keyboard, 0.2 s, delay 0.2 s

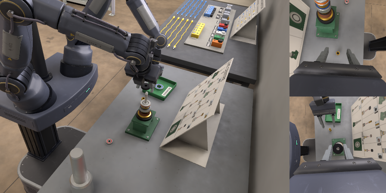R 46 503 684, 19 87 46, 92 0 -38, 35. L 55 648 848, -19 87 -46, -93 0 38, 60. Base. Camera 747, 5 64 77, 100 -8 0

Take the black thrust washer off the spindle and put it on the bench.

R> a12 f13 s24 x35 L> d5 r17 s17
